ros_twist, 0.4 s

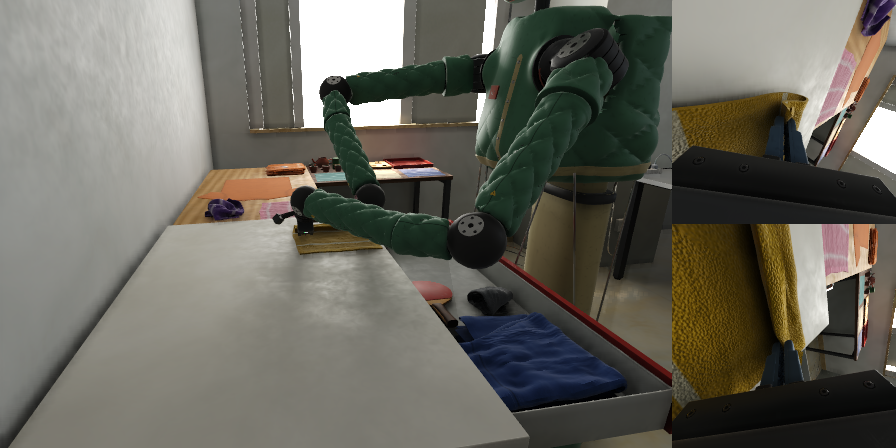R 581 -83 850, 0 -77 -64, 1 -64 77, 4. L 766 -86 851, 0 -76 -65, 0 -65 76, 4. Base. Camera 841 1187 1285, -14 -94 -32, -99 15 -2

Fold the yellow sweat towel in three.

right_twist: {linear: {x: 0.003, y: 0.003, z: 0.011}, angular: {x: 0.05, y: 0.00, z: -0.02}}
right_gripper: {position: 0.024}
left_twist: {linear: {x: 0.001, y: 0.005, z: 0.002}, angular: {x: 0.05, y: 0.01, z: 0.00}}
left_gripper: {position: 0.024}
cmd_vel: {linear: {x: 0.000, y: 0.000}, angular: {z: 0.000}}
